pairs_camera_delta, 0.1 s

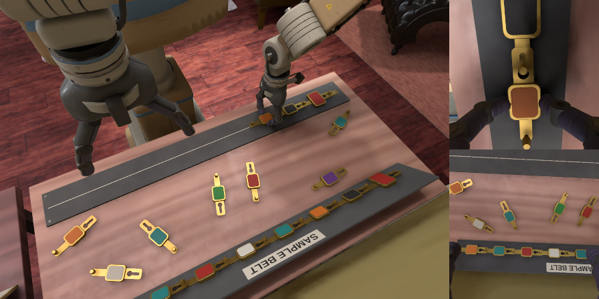R -119 -4 375, -1 51 86, 90 -37 24, 126, tips 0 -74 146, 0 74 147. L 122 -95 780, -2 52 86, 44 77 -46, 27, tips 0 23 146, 0 -21 146. Base. Camera 644, 1 -51 -86

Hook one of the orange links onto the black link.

R: position x=+0 y=+0 z=+0 rotation rx=-0.1 ry=+0.1 rz=+0.0 | L: position x=-8 y=+4 z=-2 grip=-15 thumb thumb_x=+0 thumb_y=-23 thumb_z=-9 index index_x=+0 index_y=+33 index_z=-16 | base forward=+0 left=+0 turn_left=+0.0
